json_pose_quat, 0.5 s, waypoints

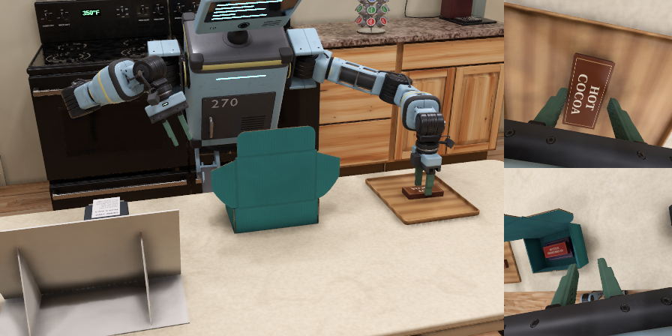R 520 -235 998, 26 33 -91, 0 -94 -34, 31. L 548 502 774, 0 1 -100, 100 -4 0, 62. Base. Camera 2013 -328 1559, -90 17 -40, 20 98 -3
{"right": {"position": [0.520, -0.235, 0.998], "rotation": [0.173, -0.976, 0.023, -0.131], "gripper": 0.031}, "left": {"position": [0.548, 0.502, 0.774], "rotation": [0.002, -0.722, -0.692, -0.003], "gripper": 0.062}, "base": [0.000, 0.000, 0.000]}

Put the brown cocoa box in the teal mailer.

{"right": {"position": [0.520, -0.236, 0.998]}, "left": {"position": [0.548, 0.502, 0.757], "rotation": [0.002, -0.722, -0.692, -0.004]}}
